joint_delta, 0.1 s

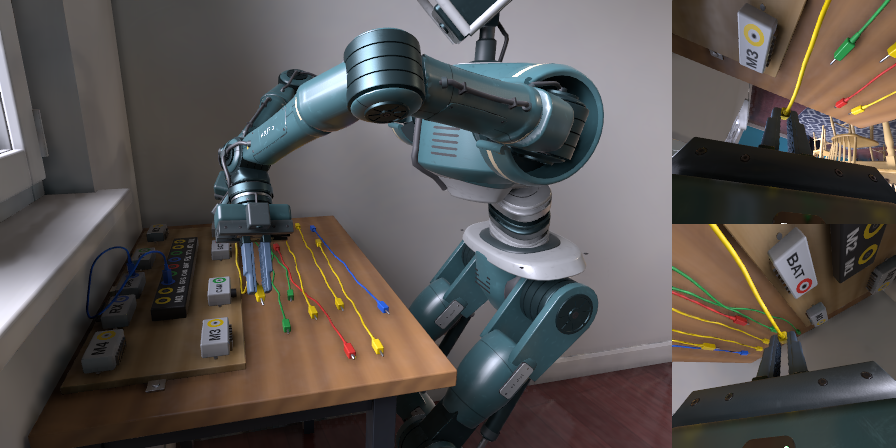R joints 100 14 -118 83 86 -105 -4, 492 -192 861, -1 -67 -74, 93 -27 23, 11. L joints 106 20 -122 89 90 -98 -16, 485 212 869, -1 60 -80, -98 -15 -10, 11. Torso joints 313. Base. Camera 511 822 1155, -22 -93 -30, -97 23 0

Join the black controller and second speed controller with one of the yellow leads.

R519527519497501506547489 L514496542481525504517489
